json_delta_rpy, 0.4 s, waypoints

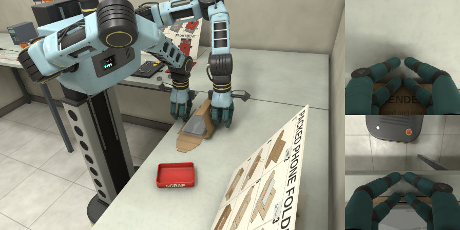R 311 94 16, -6 -1 -100, -13 99 0, 3, tips 19 -10 131, 19 10 131, -19 10 131, -19 -10 131. L 478 116 26, 5 0 -100, 14 -99 0, 4, tips 19 10 131, 19 -11 131, -19 -9 131, -19 10 131. Base. Camera 787 -584 572, -51 66 -55, 83 55 -10

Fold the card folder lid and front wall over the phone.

{"right": {"position": {"x": 4.1, "y": 0.0, "z": -0.7}, "rotation": {"roll": -0.1, "pitch": -1.1, "yaw": -0.1}, "grip": 0.04, "index": {"index_x": 0.0, "index_y": 0.5, "index_z": 0.6}, "middle": {"middle_x": 0.0, "middle_y": 0.7, "middle_z": 0.4}, "ring": {"ring_x": 0.0, "ring_y": -1.4, "ring_z": 0.3}}, "left": {"position": {"x": -9.5, "y": -1.7, "z": 7.9}, "rotation": {"roll": -1.7, "pitch": 11.2, "yaw": -0.1}, "grip": 0.05, "thumb": {"thumb_x": 0.0, "thumb_y": -0.1, "thumb_z": 0.0}, "index": {"index_x": 0.0, "index_y": -1.0, "index_z": 0.7}, "middle": {"middle_x": 0.0, "middle_y": -2.0, "middle_z": 0.5}, "ring": {"ring_x": 0.0, "ring_y": 0.1, "ring_z": 1.0}}, "base": {"forward": 0.1, "left": -0.2, "turn_left": 0.0}}
